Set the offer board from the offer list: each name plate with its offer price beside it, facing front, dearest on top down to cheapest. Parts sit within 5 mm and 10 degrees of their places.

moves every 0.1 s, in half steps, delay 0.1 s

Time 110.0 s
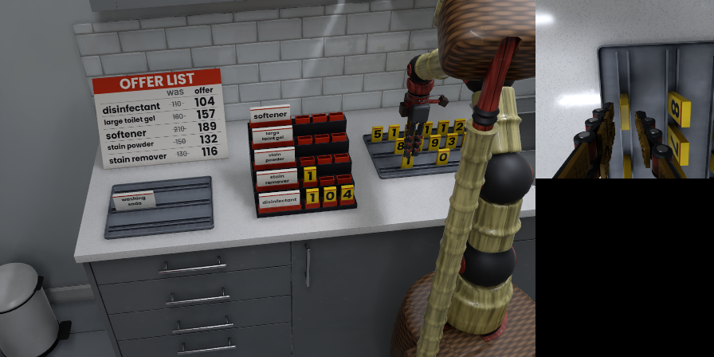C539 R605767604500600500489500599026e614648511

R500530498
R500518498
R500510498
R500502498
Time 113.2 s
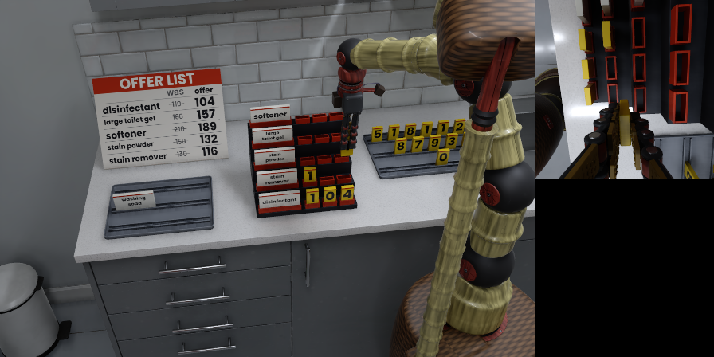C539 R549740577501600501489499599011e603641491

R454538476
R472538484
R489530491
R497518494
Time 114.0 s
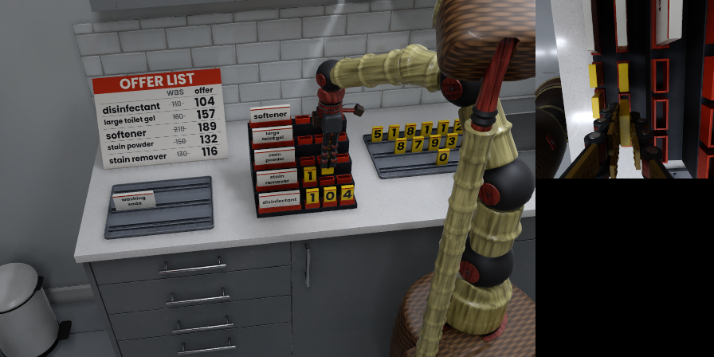C539 R537750571500600500489500599011e597643493

hold
R504498500
hold
R506496499
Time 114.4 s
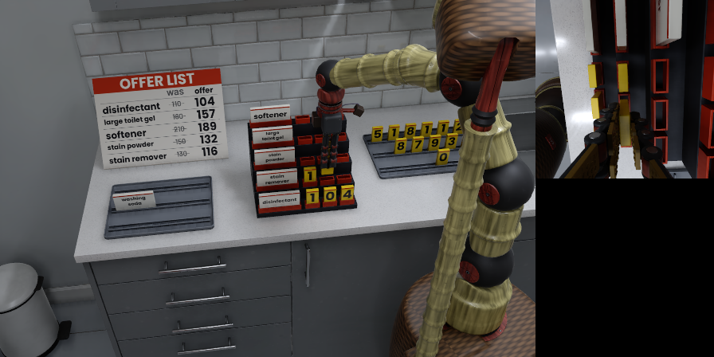C539 R537751571500600500489500599011e597643493

R504496500
hold
hold
R502506500
R502516500
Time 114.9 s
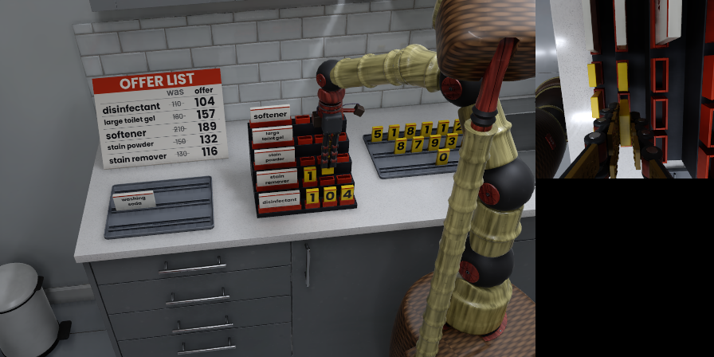C539 R537751571500600500489500599011e597643493

R502522500
R502520500
R504520498
R504520498
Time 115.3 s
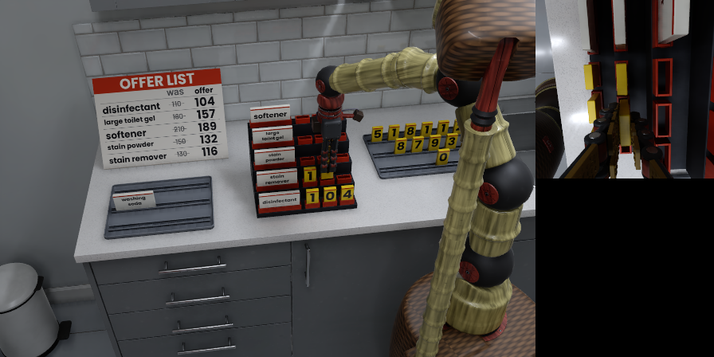C539 R537756571500600500489500599011e596644495

R502518500
R502514500
R502506500
R504500500
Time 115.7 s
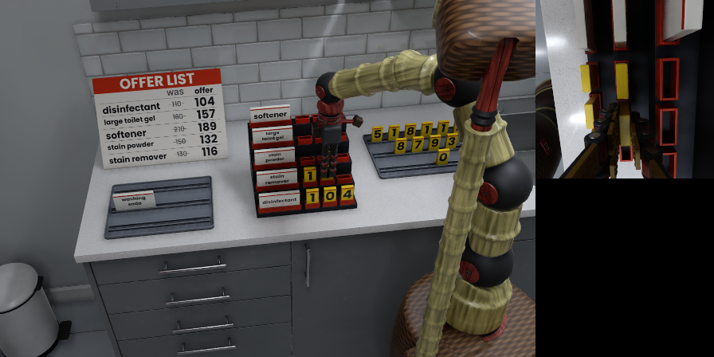C539 R537760571500600500489500599011e595645496

hold
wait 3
R502498498500500500515
hold
hold
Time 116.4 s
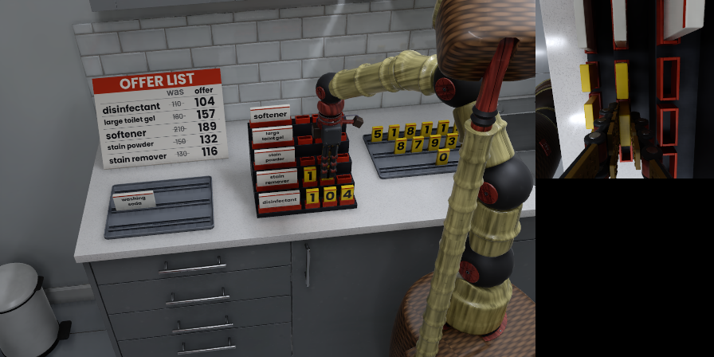C539 R537760571500600500489500599011e595645496

hold
hold
hold
R504490500
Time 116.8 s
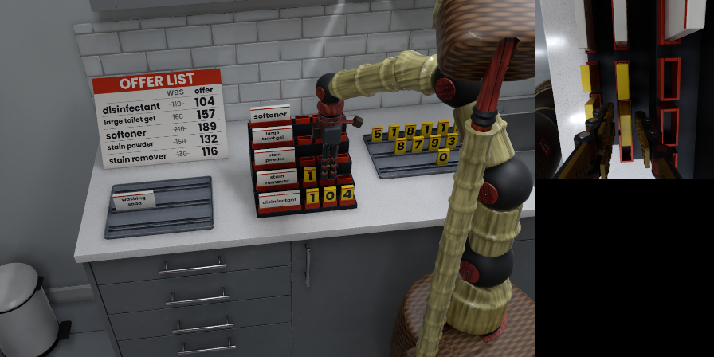C539 R537760571501600500489500599026e595645496

R504480500
R504460500
R504440500
R519424506
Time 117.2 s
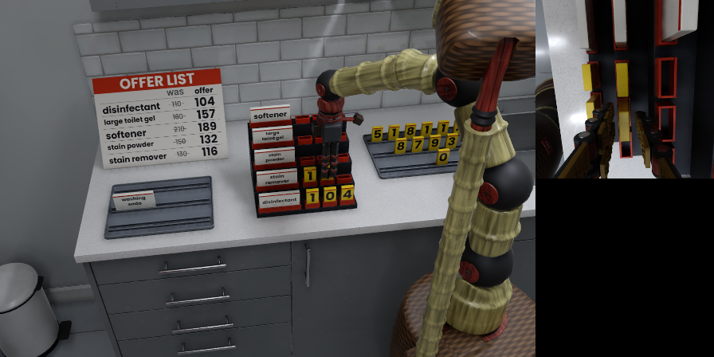C539 R537757571500600500489500599026e596644495

R546422518
R571434532
R590458544
R601478549
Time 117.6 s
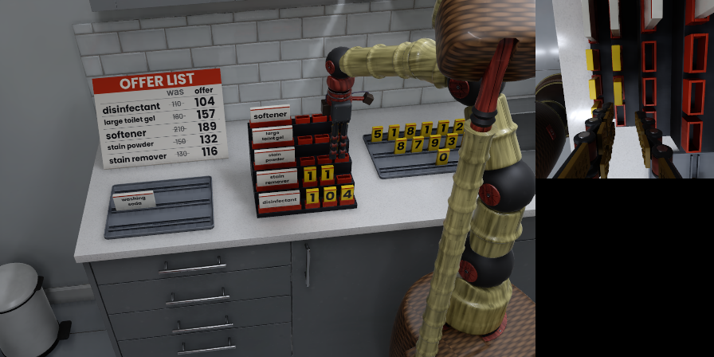C539 R545742575500600500489500599026e602641491

R605492551
R605502549
R605510549
R605512549
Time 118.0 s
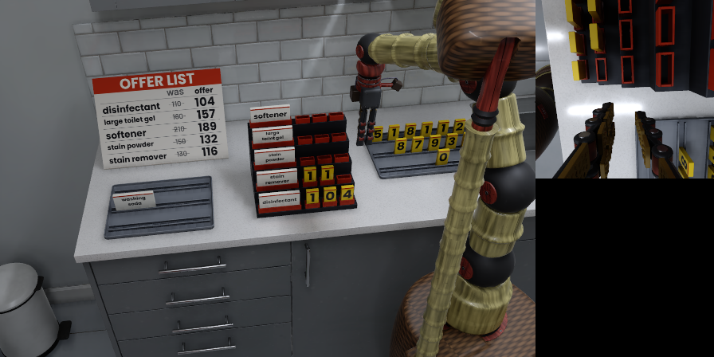C539 R566739585499600500489500599026e607641493

R605514549
R605512549
R607512548
R607508550
